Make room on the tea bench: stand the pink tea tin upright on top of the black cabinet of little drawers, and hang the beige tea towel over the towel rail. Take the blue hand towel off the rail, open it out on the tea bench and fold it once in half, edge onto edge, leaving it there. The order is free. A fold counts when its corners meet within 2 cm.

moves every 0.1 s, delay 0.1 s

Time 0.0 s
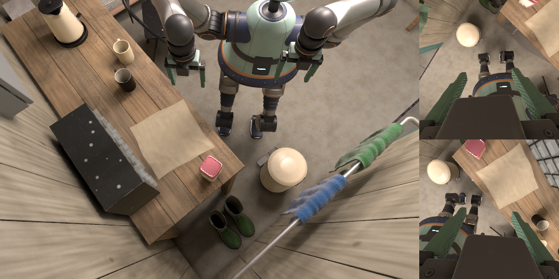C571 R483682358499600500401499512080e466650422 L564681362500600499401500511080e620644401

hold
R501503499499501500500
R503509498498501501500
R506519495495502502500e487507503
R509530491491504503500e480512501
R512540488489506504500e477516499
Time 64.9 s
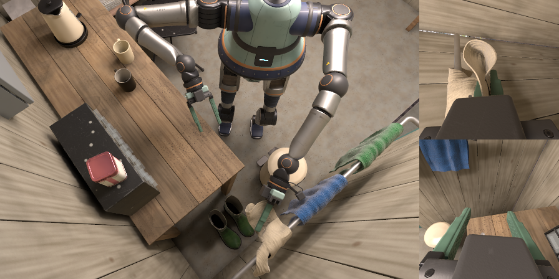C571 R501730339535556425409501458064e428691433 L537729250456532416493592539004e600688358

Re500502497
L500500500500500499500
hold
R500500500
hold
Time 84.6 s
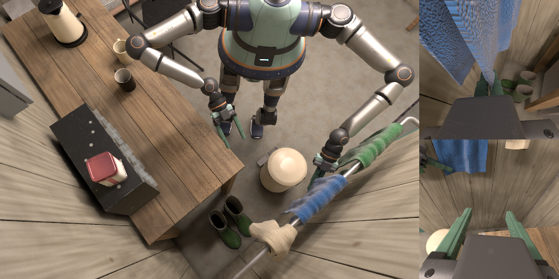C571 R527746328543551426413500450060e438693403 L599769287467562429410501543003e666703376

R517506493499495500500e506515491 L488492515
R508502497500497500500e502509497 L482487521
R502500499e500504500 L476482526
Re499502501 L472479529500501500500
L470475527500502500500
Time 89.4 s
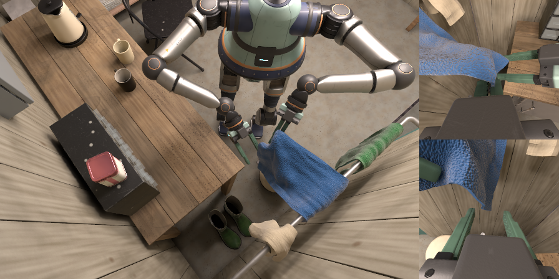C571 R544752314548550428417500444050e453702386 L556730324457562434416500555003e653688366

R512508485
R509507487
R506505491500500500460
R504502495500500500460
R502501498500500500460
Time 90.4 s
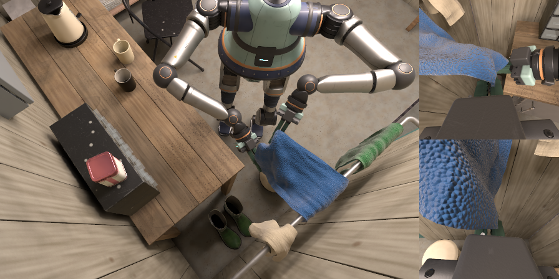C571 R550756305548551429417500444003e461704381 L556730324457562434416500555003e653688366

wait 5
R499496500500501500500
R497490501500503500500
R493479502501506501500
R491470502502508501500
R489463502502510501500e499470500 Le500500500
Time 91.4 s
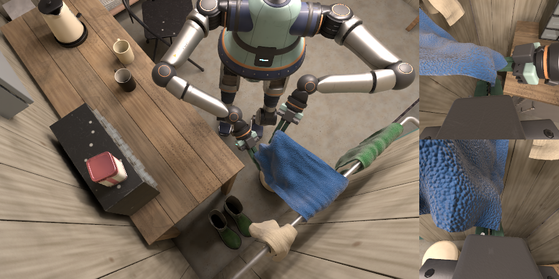C571 R549752306545551427415500448003e460702381 L555730324457562434416500555003e653688366

R488460503502511501500e499469501
R488460503503511502500
R488462503503511502500
R491472502502509501500 L500500500
R494480501501506501500
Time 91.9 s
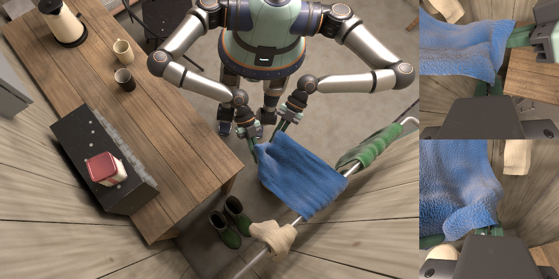C571 R542731307529555422406500465003e460686382 L556730324457562434416500555003e653687366

R497488500500503500500
hold
hold
hold
hold
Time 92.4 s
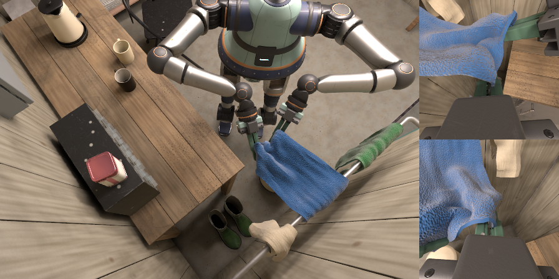C571 R541726308524556421404500471003e461683382 L555729324456560434416500555003e653687366

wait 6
R498490498499501499500 L501499502500500499500
R497482500498502499500 L500491502499501500500
R496470502495503498500 L498479503498502501500
R496459504493504497500 L496468505496503502500
R496449506492504497500 L494457506494504504500
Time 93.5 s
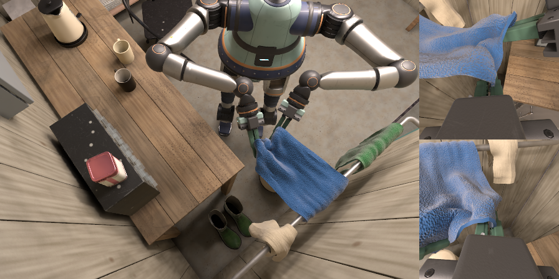C571 R540718309522552417403499474003e461681382 L554722324453557432418500557003e653685367

R495443508491505498500 L494450506493504505500
R495442508490506498500 L493447506493504505500
R495444508491505497500 L492447506493504505500e502480508
R494444507491504497500e500476512 L491447505492504505500e500480508
R493443507491504498500e501476513 L491447505493504505500
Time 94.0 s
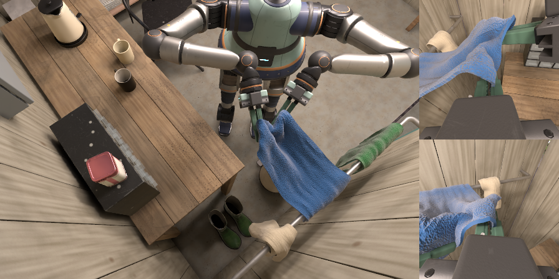C571 R538688313516536408402500483003e460670387 L550694328444543429422500562003e655676370

R493443507492504499500 L491447505493504505500
R493446506493503499500 L491449504494503505500
R492445505492503499500 L490449503494503505500
R491447504492503499500 L490452502494503505500
R489455499494503499500 L488460498495503504500
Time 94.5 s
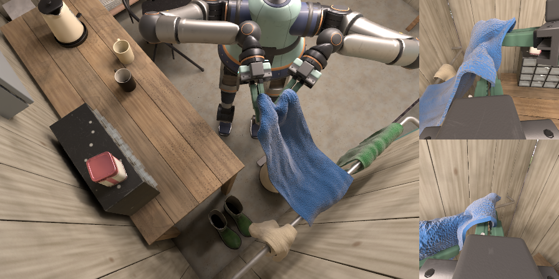C571 R534657316511522403401500489003e460659394 L545666330436529429425500567003e653668373

R486466492497503499500 L485470490496503503500
R481484481501504499500 L481487479498503502500
R476499471504504500500 L478502469500503500500
R474511466506504500500 L476514464501503499500e478505486
R472516465506504500500 L474521463501503498500
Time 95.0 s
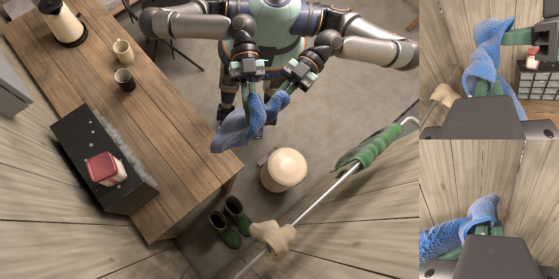C571 R524647307505522403400500495003e460657395 L535656320431523431429500570003e645665370

R473519467506503500500 L474524465502504498500
R473519469505503500500 L475525467502504498500
R476516473504503500500 L478523471502503498500
R480513479504502499500 L482521476501502498500
R487508486503501499500 L488517484501502498500
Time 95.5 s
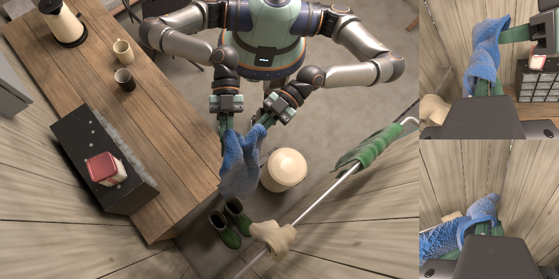C571 R509657290499532405400500501003e459662392 L521665303428526436434500575003e632670363

R492503492 L493513490
R497500497501501500500 L497509495
hold
hold
hold
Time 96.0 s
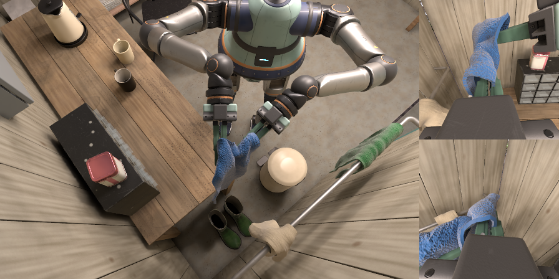C571 R506660287498534406400499502003e459664391 L518668300427526437435500576003e627671361

R500498501
hold
hold
hold
hold
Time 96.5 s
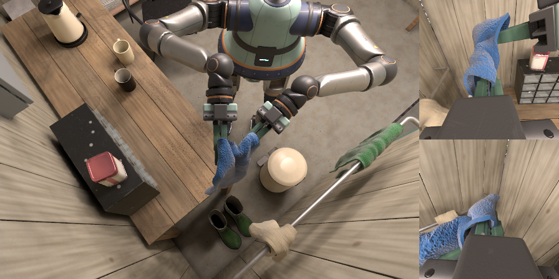C571 R506659287498534406400499502003e459664391 L518667300427526437435500576003e627671361

hold
hold
hold
hold
L501508499
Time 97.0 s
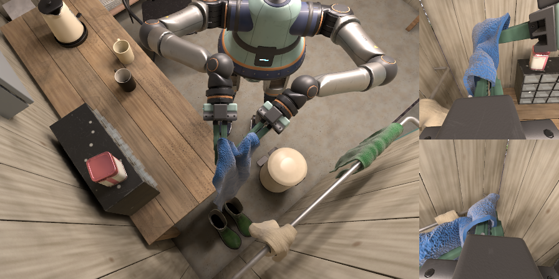C571 R506659287498534406400499502003e459664391 L518667300427526437435500576003e627671361

hold
hold
hold
hold
hold
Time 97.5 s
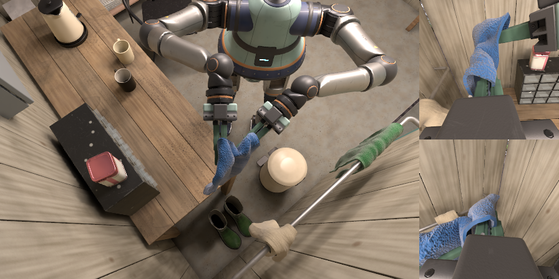C571 R506659287498534406400499502003e459664391 L518668300427526437435500576003e627671361

hold
hold
hold
hold
hold
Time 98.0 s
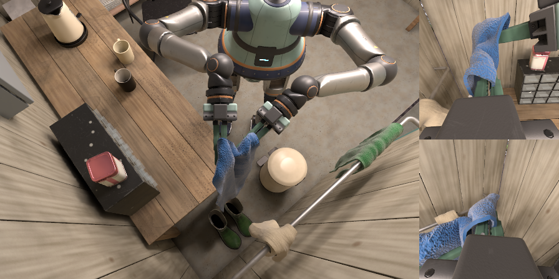C571 R506659287498534406400499502003e459664391 L518668300427526437435500576003e627671361

R500502501e501501502 L501511499e500504500
R500509501e501507502 L501517499e500510500
R500515500e500515500 L501524499e500517500
R500520500e500519500 L501529499e501521499
R500525500e498523500 L501534499e501524499
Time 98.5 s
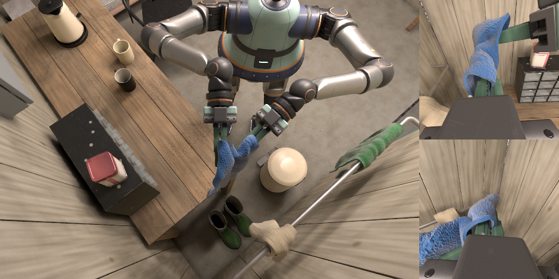C571 R506665287498534406400499502003e459667391 L518673300427526437435500576003e627675361

R499522501e499521500 L501531500e501522499
R499519501e500519500 L501528500e500521500
R500517501e501519500 L501526499e500520500
R500519500e501520500 L501528499e500521500
R500519500e500520500 L501528499e500522500
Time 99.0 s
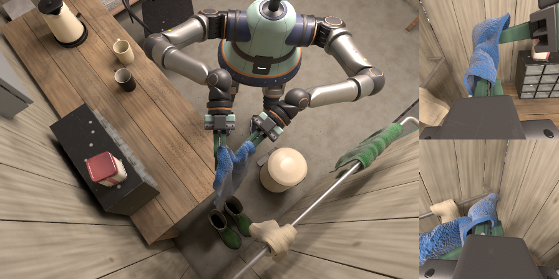C571 R506677287498534406400499502003e459679391 L518685300427526437435500576003e628687361

R500517500e501518501 L501526499e500520500
R500518501e500519501 L502527500e500520500
R500520501e500520500 L501529500e500522500
R499519500e500520500 L501528499e500522499
R499518500e500519500 L501527499e500521500
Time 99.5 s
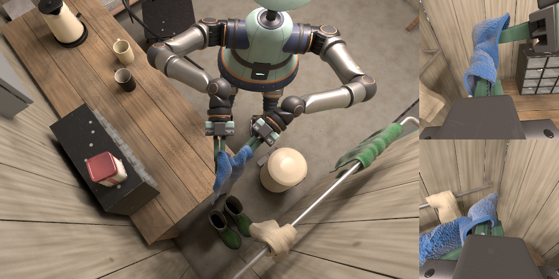C571 R506689287498534406400499502003e459690391 L518697300427526437435500576003e628698361

R499517501e501518500 L501525499e500520500
R500516501e501518501 L501525499e500519500
R500512500e502517500 L501521500e499518501
R500507500e502511500 L501516500e499512501
hold
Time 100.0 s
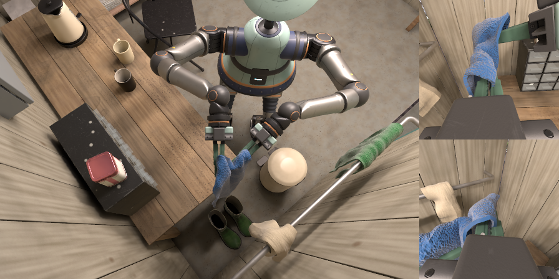C571 R506698287498534406400499502003e459701391 L518706300427526437435500576003e627709361

hold
L501508499
hold
hold
R500499501
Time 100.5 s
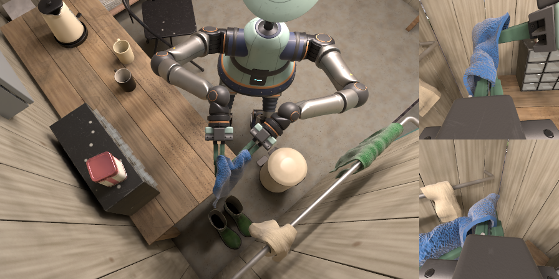C571 R506698287498534406400499502003e459702391 L518706300427526437435500576003e627709361

hold
hold
hold
hold
hold
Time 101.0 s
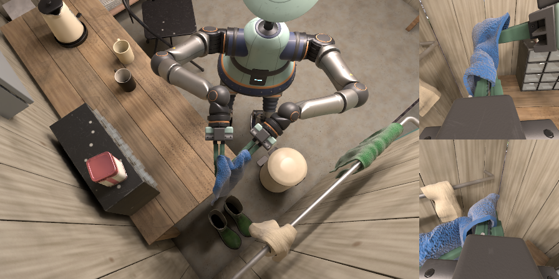C571 R506698287498534406400499502003e459702391 L518706300427526437435500576003e627709361

hold
hold
hold
hold
hold
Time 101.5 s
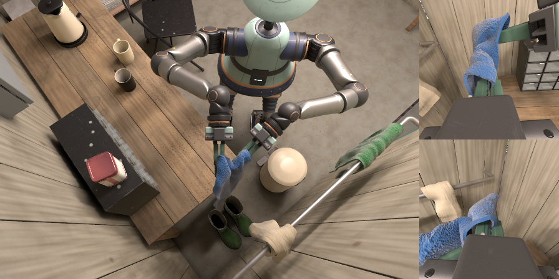C571 R506698287498534406400499502003e459702391 L518706300427526437435500576003e627709361

hold
hold
hold
hold
hold
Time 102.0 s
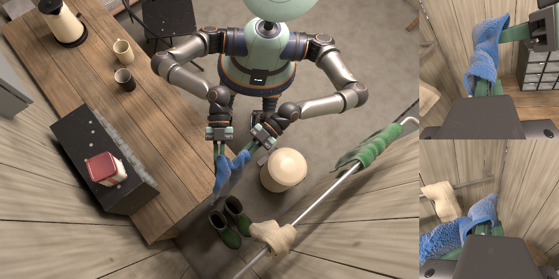C571 R506698287498534406400499502003e459702391 L518706300427526437435500576003e627709361

hold
hold
hold
hold
hold
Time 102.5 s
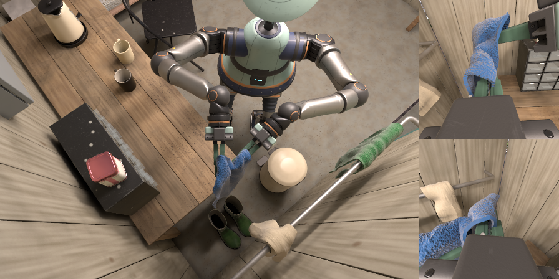C571 R506698287498534406400499502003e459702391 L518706300427526437435500576003e627709361

hold
hold
hold
hold
hold
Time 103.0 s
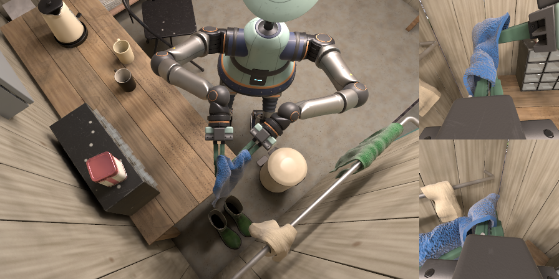C571 R506698287498534406400499502003e459702391 L518706300427526437435500576003e627709361

hold
hold
hold
R497503504501500499500 L499511502501501498500
R494509508502501499500 L495516506502502498500
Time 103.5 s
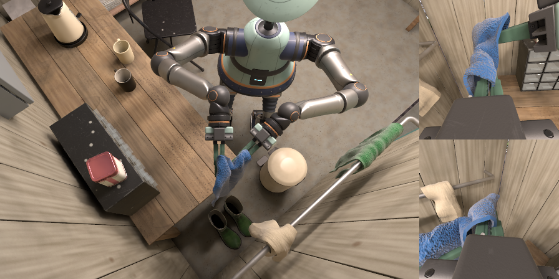C571 R506698287498534406400499502003e459702391 L518706300427526437435500576003e627709361

R487518514504502499500 L489524512502504497500
R482527520505502499500 L484532519502506496500
R478534525506502499500 L480538524502508496500
R475539528508503499500 L477542527502509496500
R474541530508503499500 L476543529502509496500
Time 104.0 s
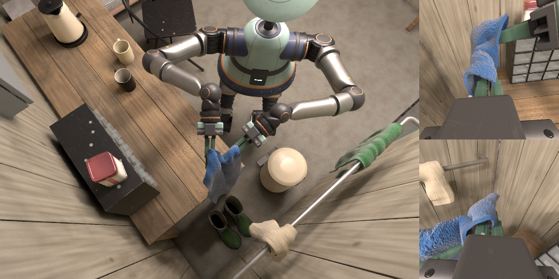C571 R497711298495540409400500505003e450706397 L510718309421529446443500582003e626713360

R475541530508503499500 L476542529502509496500
R474542530508503499500 L475543530502510496500
R474542530508503499500 L475543530502510497500
R475541530508503499500 L476542531501510497500
R475541530507503499500 L476541530501509496500
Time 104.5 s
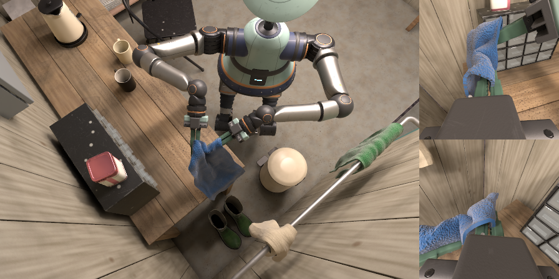C571 R484734314492552415401501510003e437716410 L497739325415534460458501591003e620722357

R474542530507503499500 L476541531502510496500
R474540530508503499500 L476539530502510497500
R475540531508503499500 L477539530501509497500
R475540531508503499500 L476538532501509497500
R474539532508504499500 L476537534501510497500
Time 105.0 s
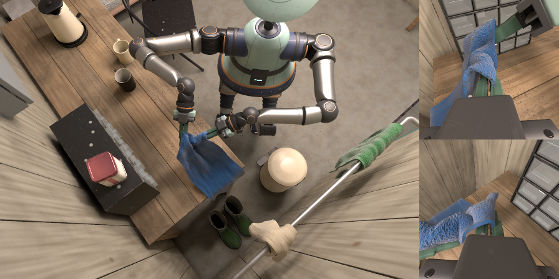C571 R470756331488563423401501515003e429727427 L485759340412540475473501596003e611732356

R474538534508505498500 L477535534501510497500
R475537535508506498500 L477534534500509496500
R475535534509506497500 L477534534500509496500
R474536535509506497500 L477534536500510497500
R474536535509506498500e505510536 L477534536500510497500
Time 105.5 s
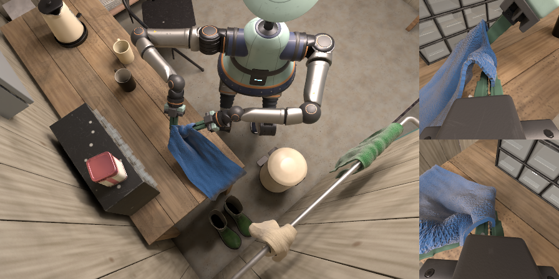C571 R456777350484574435403501525003e427734447 L472777359411544491490500599003e598740359

R475535534508506498500e507511533 L478533535500509496500
R475534533508506497500 L478533535500509496500
R475531532508505497500 L479531534500509497500
R477527529507504498500 L481527531500508497500
R480521524505503498500 L484521527500507497500e477504514
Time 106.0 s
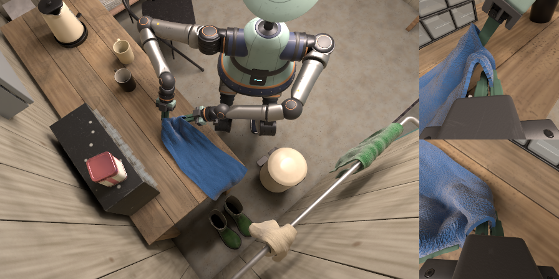C571 R443796369482583448406501534003e431739466 L460794377412548505506500600003e582744365

R483514520504502498500 L487515521500505498500e489524512
R487508514503502499500 L491510516500503499500e497535511
R491504508 L495507511500502499500e500531510
R495501503 L499505505e500518506
R497500500501500499500 L501504503
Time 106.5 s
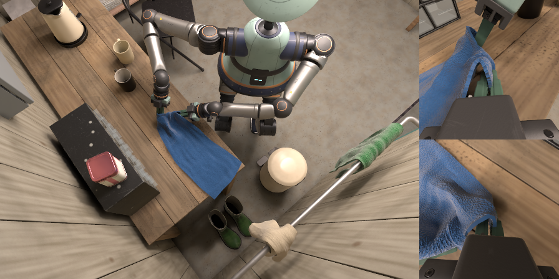C571 R436802378482586453407500536003e435739476 L454799385413549510512500599003e576756372

R499499499
hold
hold
hold
R499498498500500500540
R499498498500500500540
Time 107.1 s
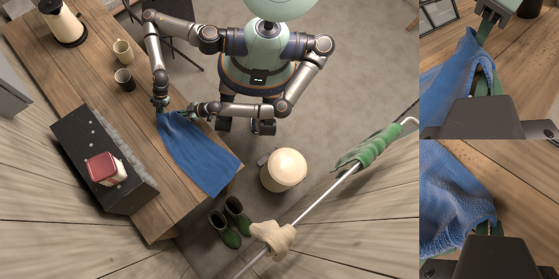C571 R436803379482587453407500536003e435739476 L454799386413549510512500599003e576758372

R500499499501500500536
hold
hold
hold
hold
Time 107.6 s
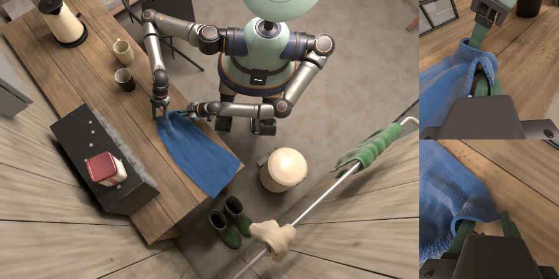C571 R436802378482587454407500536046e435739476 L454799386414549510512501599003e576758372

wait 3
L502502499
L504502500
R499499500500501499500 L507502500e505495495
R496498502501502499500 L511502500e508493492
R490496505502504499500 L512502500500500499537e510495492
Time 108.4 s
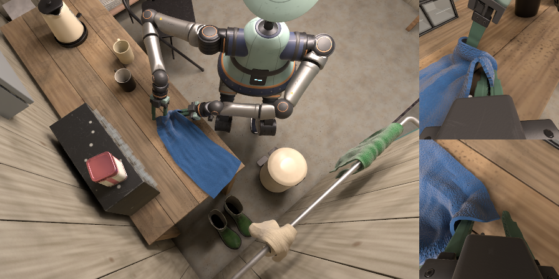C571 R436802378482587454407500537046e435739476 L456799387414549511512500599003e577757372

R485494509504506498500 L512501499e509496493
R482492511506509497500 L509501499e507496495
R482490512508511496500e498502496
R485487511508513496500
R491484509508514495500
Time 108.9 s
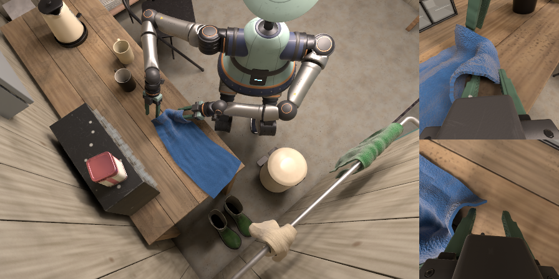C571 R427797384481592466414501551046e435739476 L460800387414550511512500599037e580755369

R498483508508514495500
R504483508509515494500
R509484507508514494500 L501500501
R512486506506513495500 L502499504e501499499
R511490505504510496500 L504496509e502501499
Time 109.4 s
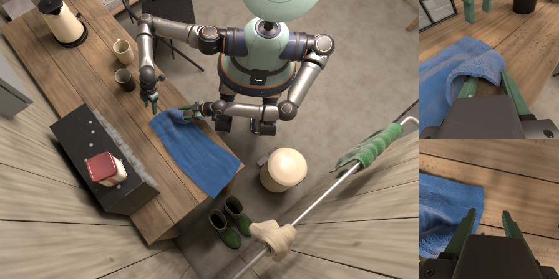C571 R429788388484597484431500572046e432738469 L460800387414550511512500599040e581756369

R508493503503506497500 L506493516
R504497501502503498500 L510490519500501499506
L513485520500502498500
R500500500500500500500 L516481517499504496500
L519477516499505495500
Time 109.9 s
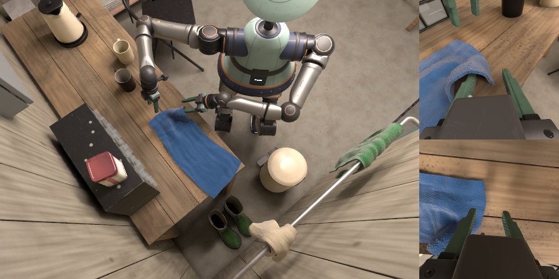C571 R432785389487599489437500578046e431737465 L465794396415552512514500599046e583756367

L518478512500505495500
L515482509500505496500
L510488505500504497500
L506493503500502498500
hold
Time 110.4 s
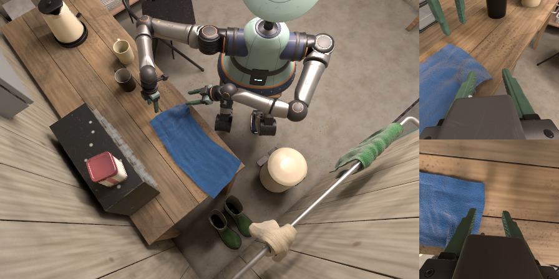C571 R432785389487599489437500578046e431737466 L473785401421558518522500597046e587744363

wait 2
L500500500
hold
R500501499499500501496 L499502500500500500496
R499504497498500502500 L497505501499500500500
R498511493495500503500 L493511503
R497518488492501505500 L489517504498499500500
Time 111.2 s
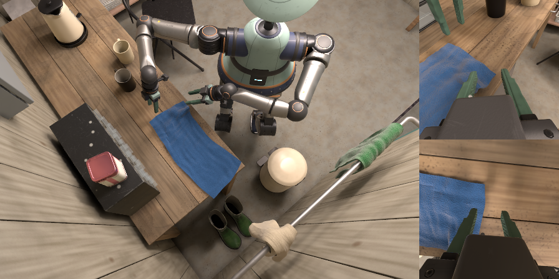C571 R431786388485598488437500578042e431737466 L473785401421559518522500597042e586743363

R496522486490501506500 L487522504497498501500
R496524485489500507500e502503505 L486526505497498501500e493512507
R497522487491500506500 L487524505498498501500e488518511
R498519491494500504500 L490520503e492520510
R499516495497500502500 L493517502499499500500
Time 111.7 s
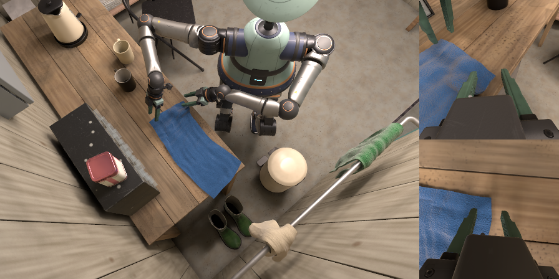C571 R429798381474593472437506578042e432738468 L466797404420558513520505598042e580751368

R500512498 L496512501
R500508500 L498508500
R499505500 L499507500
R499503500
hold
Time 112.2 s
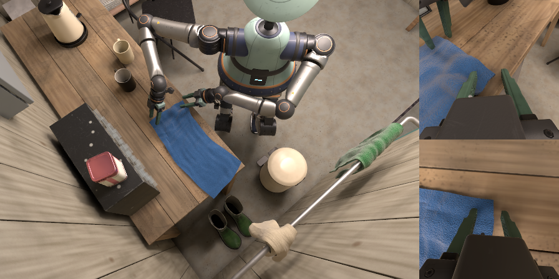C571 R429803380472591470437507577042e431737467 L464802404419557512519506598042e578756370

hold
R499502500500501500500 L499506500
R499503500 L499505500
L499504500
hold
R499503500500500499460 L500504500501500498460
